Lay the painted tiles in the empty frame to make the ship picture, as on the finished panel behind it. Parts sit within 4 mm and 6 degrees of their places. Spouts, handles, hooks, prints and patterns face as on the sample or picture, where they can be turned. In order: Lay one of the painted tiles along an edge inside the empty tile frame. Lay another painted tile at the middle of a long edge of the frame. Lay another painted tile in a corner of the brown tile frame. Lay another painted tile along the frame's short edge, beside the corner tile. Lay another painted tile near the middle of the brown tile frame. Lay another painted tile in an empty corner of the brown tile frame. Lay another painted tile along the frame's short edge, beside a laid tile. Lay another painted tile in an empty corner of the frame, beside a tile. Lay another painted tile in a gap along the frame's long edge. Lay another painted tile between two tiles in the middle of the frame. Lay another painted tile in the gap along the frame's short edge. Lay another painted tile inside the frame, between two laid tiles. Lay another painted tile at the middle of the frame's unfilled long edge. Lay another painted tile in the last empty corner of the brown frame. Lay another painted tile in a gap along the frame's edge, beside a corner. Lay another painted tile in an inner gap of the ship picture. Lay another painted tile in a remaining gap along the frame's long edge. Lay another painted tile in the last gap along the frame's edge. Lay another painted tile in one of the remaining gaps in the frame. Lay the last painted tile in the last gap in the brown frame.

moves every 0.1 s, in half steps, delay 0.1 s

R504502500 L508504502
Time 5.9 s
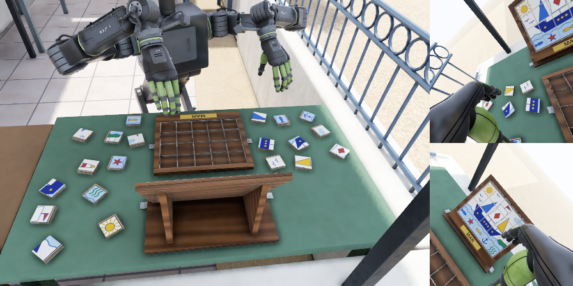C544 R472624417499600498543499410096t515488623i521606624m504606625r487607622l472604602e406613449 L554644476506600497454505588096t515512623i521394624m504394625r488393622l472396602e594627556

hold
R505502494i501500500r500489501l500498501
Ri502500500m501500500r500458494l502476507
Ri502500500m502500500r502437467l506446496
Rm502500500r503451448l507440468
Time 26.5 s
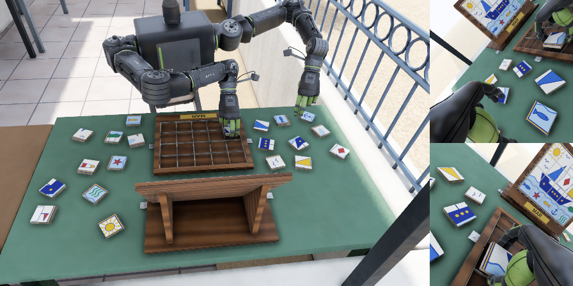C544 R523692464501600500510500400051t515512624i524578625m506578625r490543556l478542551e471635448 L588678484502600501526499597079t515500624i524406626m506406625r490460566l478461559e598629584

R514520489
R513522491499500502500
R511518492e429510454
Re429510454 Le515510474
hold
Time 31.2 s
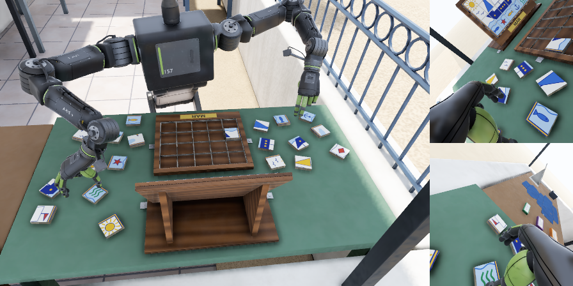C544 R400688383500600500403500475078t515500624i524594625m507594626r490540566l479539559e385624446 L588678484501600501524499597079t515500624i524406626m506406625r490460566l478461559e598628584

R422522442498530499500
R442522454500524500500
R467518473500516500500
R486514487498508499500 L505508503
R501508498
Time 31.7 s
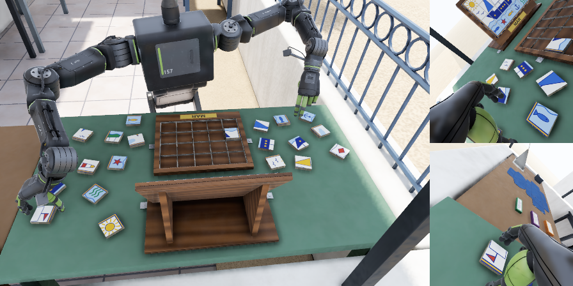C544 R381693370500600501400500498078t515500624i524594625m507594626r490540566l479539559e388628443 L588677484501600501524499597079t515500624i524406626m506406625r490460566l478461559e598628585

hold
hold
R512504503
hold
R508506506
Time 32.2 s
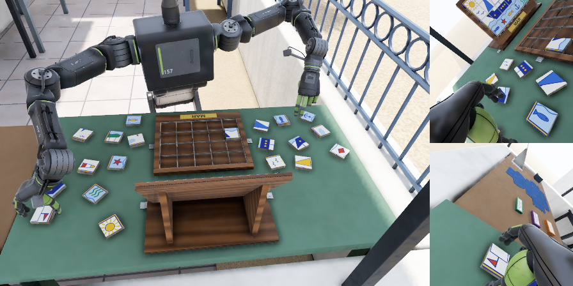C544 R381693370500600499400500498078t515500624i524594625m507594626r490540566l479539559e388629443 L588677484501600501524499597079t515500624i524406626m506406625r490460566l478461559e598628585

R501510512503502499500
R496516518
R496524518
R499526515
R504522511
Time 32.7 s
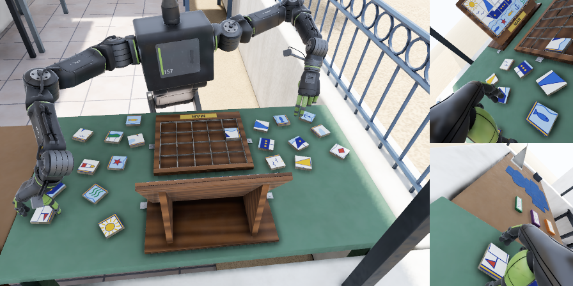C544 R378697372500600500400500499078t515500624i524594625m507594626r490540566l479539559e386630445 L588677484501600501524499597079t515500624i524406626m506406625r490460566l478461559e598628585

R506516505
R509510504
hold
hold
hold
